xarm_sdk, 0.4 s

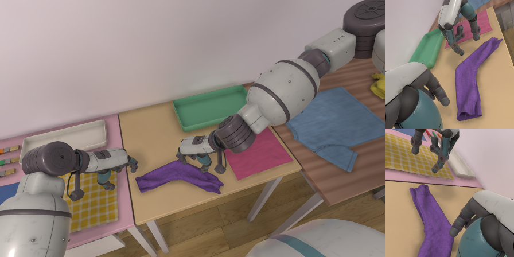R 523 176 80, 0 0 -100, 71 70 0, 33, tips 21 21 153, 21 95 155, 9 54 92. L 545 419 101, 1 -1 -100, -45 89 -1, 42, tips 21 -15 153, 22 -101 155, 9 -54 93. Base. Camera 156 299 751, 60 -20 -77, -33 -95 -1
right.set_servo_cartesian([522.6, 175.9, 80.2, 179.7, 0.0, 134.7])
right.set_gripper_position(238)
right.move_thumb(20.9, 20.9, 153.0)
right.move_index(21.4, 95.5, 154.9)
right.move_middle(8.8, 54.0, 92.5)
left.set_servo_cartesian([545.0, 419.5, 100.9, -179.4, 0.3, -153.5])
left.set_gripper_position(303)
left.move_thumb(21.5, -14.7, 153.3)
left.move_index(21.5, -100.8, 154.6)
left.move_middle(8.5, -54.2, 92.8)
base.move(0.0, 0.0, 0.0)

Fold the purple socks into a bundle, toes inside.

right.set_servo_cartesian([538.3, 189.3, 79.4, 179.8, -0.3, 149.6])
right.set_gripper_position(240)
right.move_thumb(21.0, 20.7, 153.0)
right.move_index(21.4, 95.5, 154.8)
right.move_middle(8.8, 54.0, 92.3)
left.set_servo_cartesian([542.9, 436.1, 106.3, -179.5, 0.0, -166.3])
left.set_gripper_position(304)
left.move_thumb(21.5, -15.0, 153.3)
left.move_index(21.9, -101.2, 154.6)
base.move(0.1, 0.1, 0.0)
